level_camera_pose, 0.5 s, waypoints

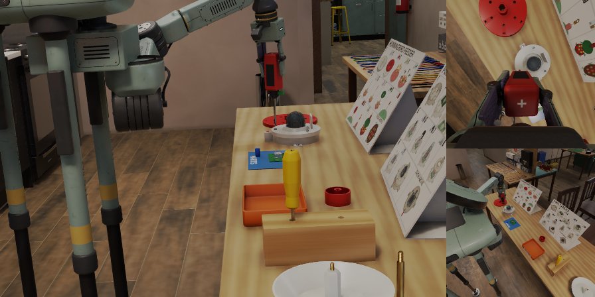R 133 274 1905, 11 98 14, 85 -2 -52, 41. Base. Camera 1291, -2 26 97, 100 6 0
R533569726511598514585498448041 B500500500

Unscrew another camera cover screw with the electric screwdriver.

R533570727511598514585498448030
